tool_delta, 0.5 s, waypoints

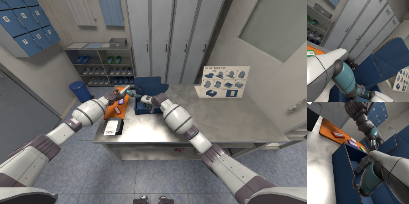R -59 702 598, -1 95 31, -80 -19 57, 45, tips 22 26 153, 29 91 155, 6 91 155. L -120 608 666, 94 35 6, 7 0 -100, 54, tips 21 -16 153, 30 -90 155, 6 -91 154. Base. Head 0 48. Camera 1532, 0 74 67, 100 0 0

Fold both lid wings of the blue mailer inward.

R499501495499502500519t509481501i500500500m500501500 L472525423500500500493t500493501i500500500m500500500 B500500500 E500500
